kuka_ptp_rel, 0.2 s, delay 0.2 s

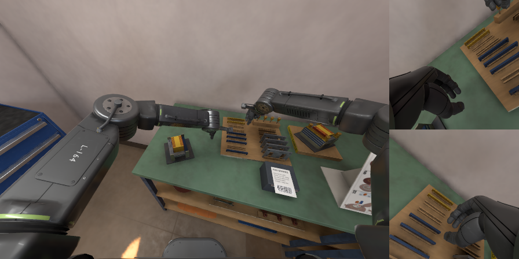R joints 100 46 -117 84 69 -52 67, 634 -280 1008, -6 6 -100, 96 -27 -8, 14, tips 12 26 105, 20 52 105, 6 53 106, -8 34 55, -18 33 50. L joints 92 2 -113 76 60 -57 86, 575 -90 962, -5 -4 -100, -99 10 4, 14, tips 13 -26 104, 20 -52 105, 5 -53 106, -8 -34 55, -18 -33 50. Torso joints 792. Base. Head 0 46. Camera 136 -2 1463, 69 0 -72, 0 -100 0

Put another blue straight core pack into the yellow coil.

R: GRIP(14.2)
L: PTP_REL {A1 0.06, A2 -0.47, A3 -0.16, A4 -0.38, A5 -0.11, A6 0.06, A7 -0.34}
L: GRIP(13.3)
